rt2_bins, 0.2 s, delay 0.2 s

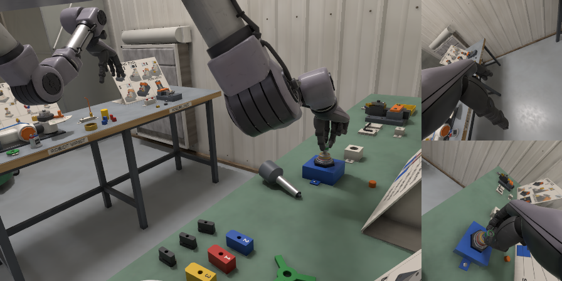R 469 -489 101, 4 0 -100, 91 -41 4, 12, tips 15 33 124, 22 60 126, 5 60 125, -12 43 56, -28 40 50. L 574 244 294, 0 0 -100, -100 0 0, 96, tips 15 12 123, 26 -105 124, 5 -106 125, -16 -106 122, -40 -102 103. Base. Camera -405 -444 455, 88 30 -36, 29 -95 -8

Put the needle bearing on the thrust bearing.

0 128 128 125 128 128 128 255 128 128 128 128 128 128 128 128 128 128 128 128 128 128 128 128 128 128 128 128 128 0 128 128 128 128 128 128 128 128 128 128 128 128 128 128 128 128 128 128
